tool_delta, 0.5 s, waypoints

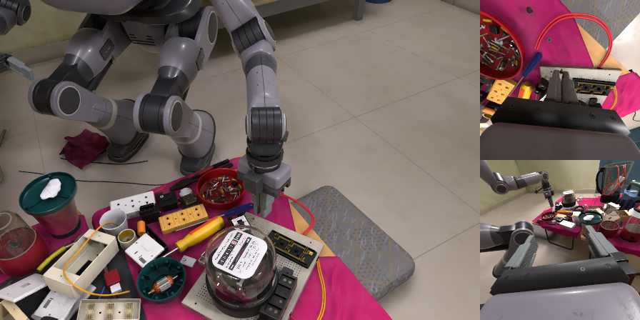R -560 443 783, 84 22 -50, -51 -3 -86, 94. L 16 619 528, -4 100 -7, 79 -1 -61, 6. Camera 948, -3 67 74, 100 5 0

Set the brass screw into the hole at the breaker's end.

L492483483501505571501
